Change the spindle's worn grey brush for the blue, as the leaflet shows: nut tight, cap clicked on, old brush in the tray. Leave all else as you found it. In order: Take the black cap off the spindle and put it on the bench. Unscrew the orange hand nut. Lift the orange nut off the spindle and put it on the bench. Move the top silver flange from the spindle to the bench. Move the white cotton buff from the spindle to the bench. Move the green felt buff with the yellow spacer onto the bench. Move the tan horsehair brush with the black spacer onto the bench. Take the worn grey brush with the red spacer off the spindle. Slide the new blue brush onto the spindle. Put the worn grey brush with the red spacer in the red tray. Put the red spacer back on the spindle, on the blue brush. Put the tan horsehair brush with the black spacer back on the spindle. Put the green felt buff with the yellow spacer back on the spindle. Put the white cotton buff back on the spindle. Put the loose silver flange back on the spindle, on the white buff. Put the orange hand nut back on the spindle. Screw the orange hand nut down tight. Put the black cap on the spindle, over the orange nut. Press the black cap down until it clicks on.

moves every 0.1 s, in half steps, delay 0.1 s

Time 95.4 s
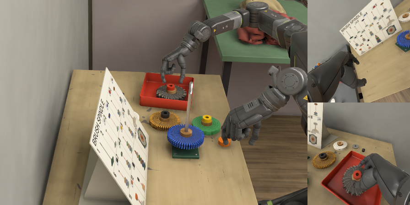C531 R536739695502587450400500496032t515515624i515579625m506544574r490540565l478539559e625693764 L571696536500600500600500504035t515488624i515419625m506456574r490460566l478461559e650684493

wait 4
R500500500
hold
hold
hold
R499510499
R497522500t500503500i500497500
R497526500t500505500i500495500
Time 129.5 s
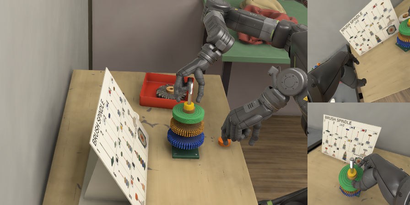C531 R543710617502587450400500496034t515513624i515581625m506543571r490540562l479540555e577675723 L571696536500600501600500504035t515488624i515419625m506456574r490460566l478461559e650684493

R424518559m500500502r500500502l500499504
R411524555m500500501r500500502l500500502
R407530554r500500502
R408538552r500500502
R411546552
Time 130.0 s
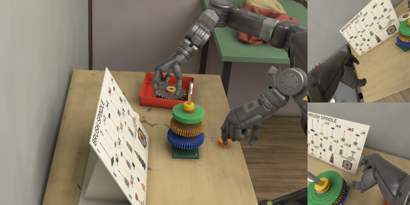C531 R522716631503587450400501496035t515512624i515581625m506543574r490540565l479539560e579681729 L571696536500600501600500504035t515488624i515419625m506456574r490460566l478461559e650685493

R415554551
R419558547
R421562545
R429564542
R441562537
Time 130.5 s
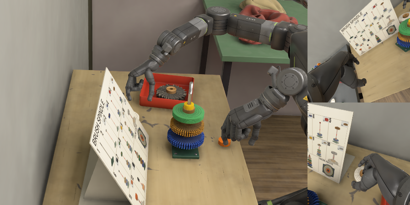C531 R501731643503587450400501496035t515512624i515581625m506543574r490540566l479539560e578690726 L571696536500600501600500504035t515488624i515419625m506456574r490460566l478461559e650684493

R462552524
R483542511
R497524503
hold
hold
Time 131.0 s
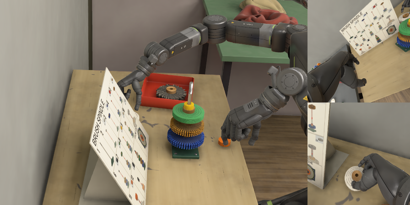C531 R493742647502587450400500496035t515512624i515581625m506543574r490540566l479539560e577695724 L571696536500600501600500504035t515488624i515419625m506456574r490460566l478461559e650684493

hold
R501510501
R501522501t501503500i500497500e499504496
R501528501t501505500i500495500
R501522501t500501500i500499500
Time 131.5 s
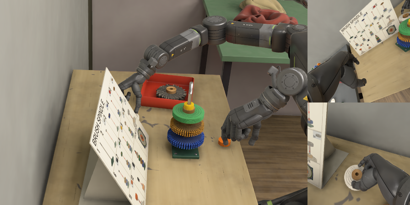C531 R493746647502587450400500496031t515515624i515578625m506543574r490540566l479539560e577695724 L571696536500600501600500504035t515488624i515419625m506456574r490460566l478461559e650684493

R503514503t500506500i500495500r500500499l500500499
R501504501t500501500i500498500r500500501l501500500
R501498501t500504500i500496500r500501500
Rt500510499i501490499m500500498r500500498l500500498
Rt501517497i502483497m500500497r500500497l500500497
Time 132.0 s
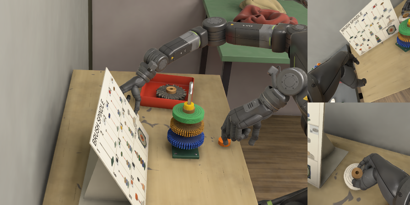C531 R493748647502587450400500496023t515520624i516573625m506543573r490541565l479539559e577696723 L571696536500600501600500504035t515488624i515419625m506456574r490460566l478461559e650684493

Rt501516497i502484496m500500497r500500497
Rt501517497i501484496m500500497r500500497l501501497
Ri501484496m500500497r500500497
Rt501517496m500500497r500500497l500501498
Rm500500497r500500497l500500498
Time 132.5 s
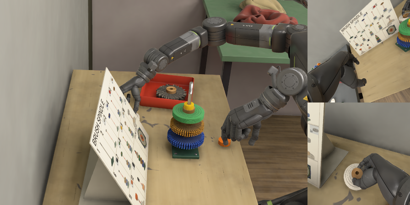C531 R493748647502587450400500496020t516522624i515571625m506544568r490540560l479540554e577696723 L571696536500600501600500504035t515488624i515419625m506456574r490460566l478461559e650684493

hold
R501488501m500500497r500501497l500501498
R503470500
R506442497
R514418494t500516496m500501498r499501499l500501499
R518400490
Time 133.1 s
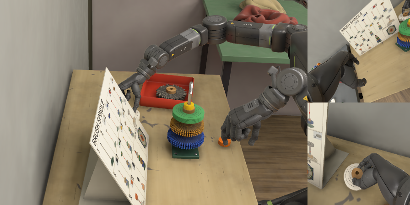C531 R494740646502587450400500496020t516522624i515571625m506544564r490541557l478541552e577692725 L571696536500600501600500504035t515488624i515419625m506456574r490460566l478461559e650684493

R521394487
R523392486r500502499
R524390484
R524392484
R524390484
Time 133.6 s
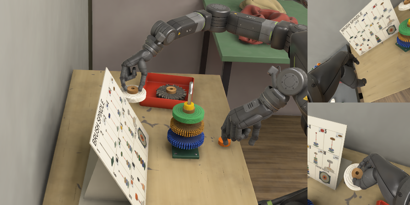C531 R499714643502587450400500496021t515522624i515571625m506545563r490543556l478542551e577679725 L571696536500600501600500504035t515488624i515419625m506456574r490460566l478461559e650684493

R528392483e503446492
R533394479e503440486
R544404470
R557414460
R571434452
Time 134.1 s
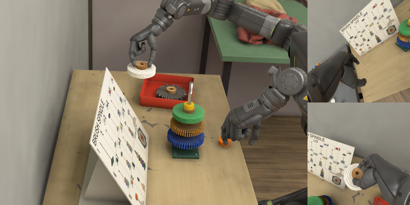C531 R508688636502587450400500496021t515522624i515571625m506545563r490543556l478542551e578666723 L571696536500600501600500504035t515488624i515419625m506456574r490460566l478461559e650684493

R578450445
R583468442
R588482438
R589492436
R588496438
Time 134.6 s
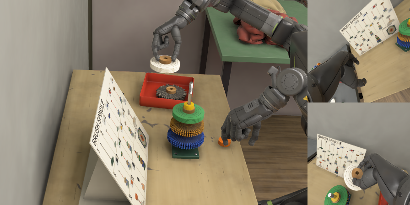C531 R528679621502587450400500496021t515522624i515571625m506545563r490543556l478542551e579658718 L571696536500600501600500504035t515488624i515419625m506456574r490460566l478461559e650684493

R581498445
R565500458
R544508470
R524518484
R511518494
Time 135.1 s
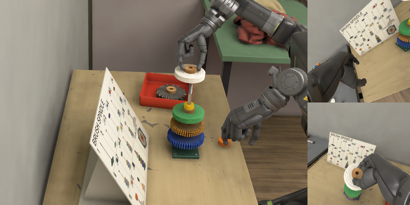C531 R544680609502587450400500496021t515522624i515571625m506545563r490543556l478542551e578655712 L571696536500600501600500504035t515488624i515419625m506456574r490460566l478461559e650684493

R506510500
hold
hold
hold
R501500504
